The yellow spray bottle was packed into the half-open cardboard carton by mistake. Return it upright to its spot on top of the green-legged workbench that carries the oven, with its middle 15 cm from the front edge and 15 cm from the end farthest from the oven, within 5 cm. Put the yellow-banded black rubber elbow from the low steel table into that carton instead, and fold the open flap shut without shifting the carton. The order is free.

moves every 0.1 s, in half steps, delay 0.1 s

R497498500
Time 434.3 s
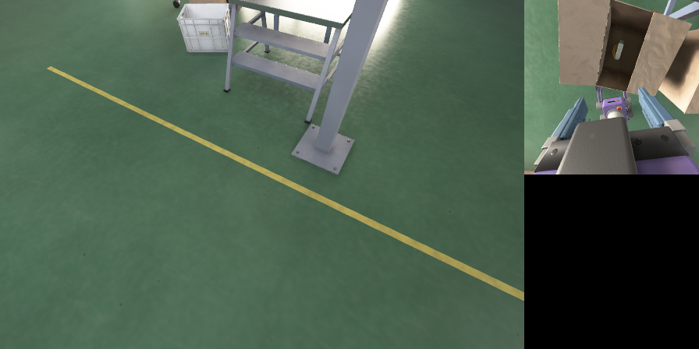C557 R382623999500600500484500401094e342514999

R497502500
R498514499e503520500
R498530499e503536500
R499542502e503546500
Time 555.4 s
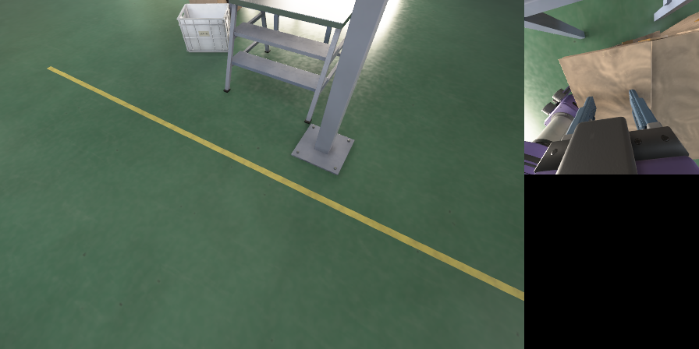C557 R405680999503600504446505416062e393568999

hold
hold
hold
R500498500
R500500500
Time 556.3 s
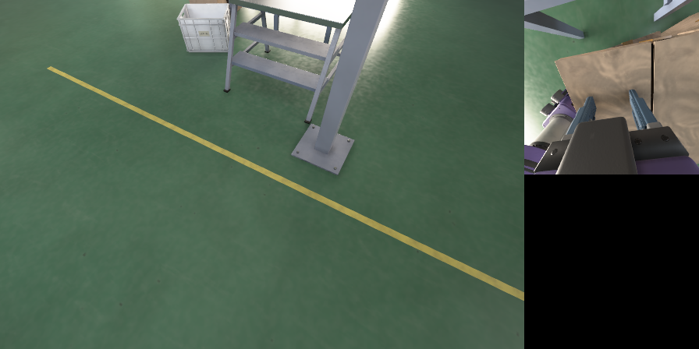C557 R406682999503600504446505416062e393570999

hold
R499474502
R498448503
R495426509
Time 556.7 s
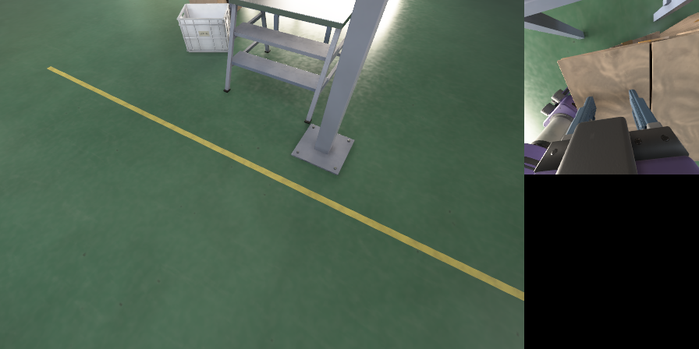C557 R406678999503600504446505416062e393568999

R497418518
R496414528
R496416535
R496418535
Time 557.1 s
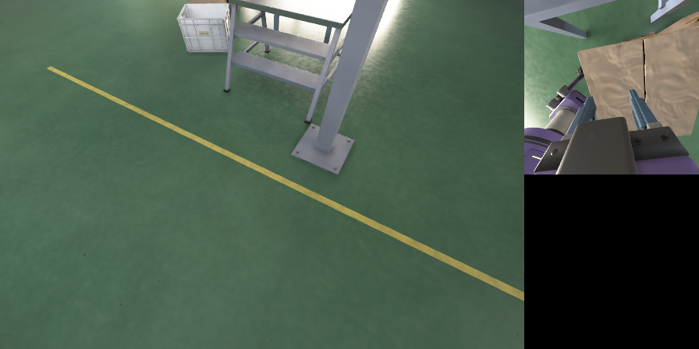C557 R405661999503600503446504416062e388554999

R496426535
R496438528e482464529
R497454523
R499474512
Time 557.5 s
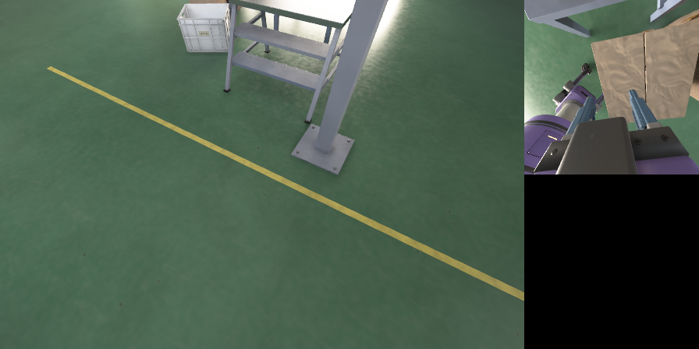C557 R405646999503600503445504416062e383542999

hold
hold
hold
hold
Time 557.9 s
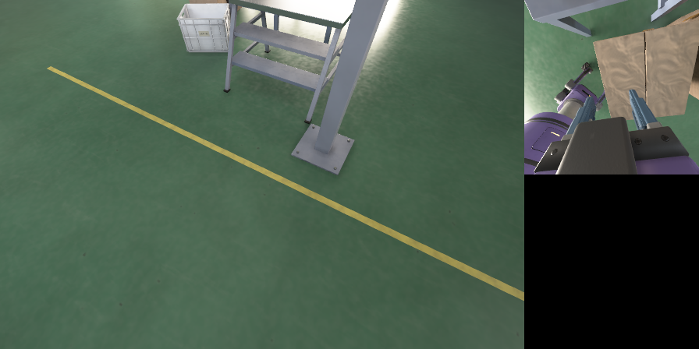C557 R405644999504600504445505416062e382540999

hold
hold
hold
hold
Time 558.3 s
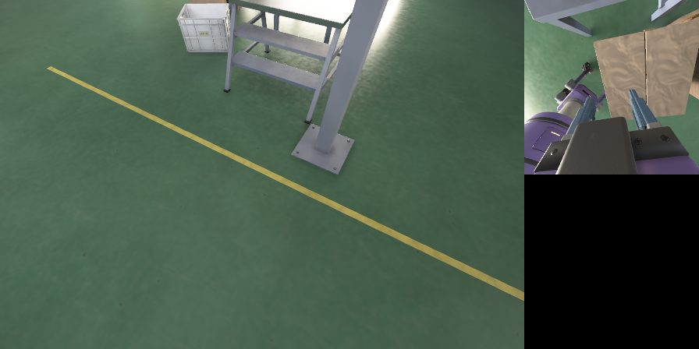C557 R405644999504600504445505416062e382540999

hold
hold
hold
hold
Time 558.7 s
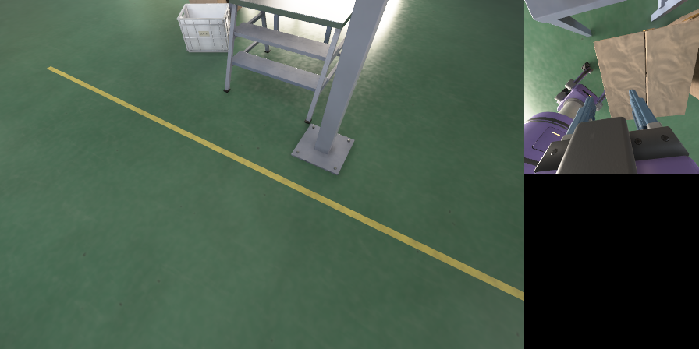C557 R405644999504600504445505416062e382540999

done
